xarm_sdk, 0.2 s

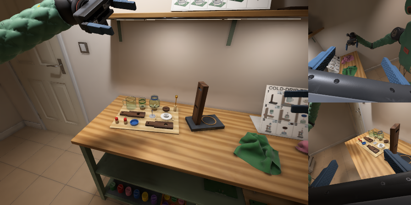R 600 -245 400, 24 93 -28, 96 -26 -7, 110. L 531 260 611, -13 -98 -12, -85 17 -49, 110. Camera 144 30 601, 81 28 -52, 32 -95 0
right.set_servo_cartesian([600.1, -245.4, 400.3, -166.7, -73.1, 62.0])
right.set_gripper_position(850)
left.set_servo_cartesian([531.4, 260.1, 611.0, -103.3, -59.4, -176.0])
left.set_gripper_position(850)

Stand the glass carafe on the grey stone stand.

right.set_servo_cartesian([599.8, -245.4, 400.3, -166.9, -73.1, 62.1])
left.set_servo_cartesian([531.5, 263.1, 593.1, -117.5, -57.7, -166.3])
